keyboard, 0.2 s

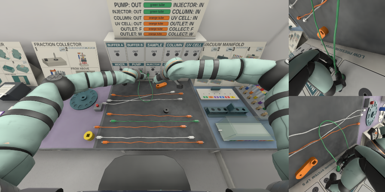R 101 401 445, 33 63 70, -90 43 3, 13, tips 14 21 90, 14 58 92, 5 37 62. L -27 441 559, -15 30 94, -90 -44 0, 0, tips 16 -30 88, 16 -49 89, 6 -37 55. Base. Head 0 46. Camera 1389, 0 78 62, 100 0 0

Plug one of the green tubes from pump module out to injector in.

R> d6 f1 s1 e4 L> d1 s5 z4 thumb 0 2 0 index 0 -2 0
